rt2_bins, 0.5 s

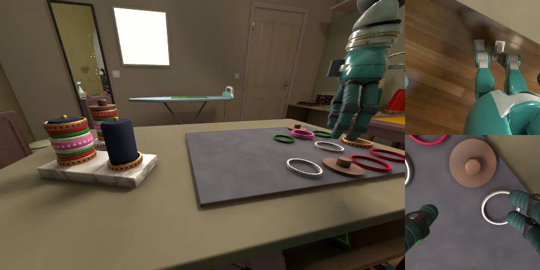R 250 -462 108, 1 1 -100, -44 90 0, 69, tips 0 -44 145, 12 43 147, -12 43 147. L 327 179 304, 0 0 -100, 0 -100 0, 126, tips 0 75 145, 12 -74 147, -12 -74 147. Base. Head -34 20. Camera 180 -52 192, 78 -53 -34, -56 -83 0

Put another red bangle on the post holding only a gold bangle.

0 88 63 98 128 127 135 114 128 128 128 128 128 128 128 128 128 128 128 128 128 128 128 0 128 128 128 128 128 128 128 128 128 128 128 128 128 128
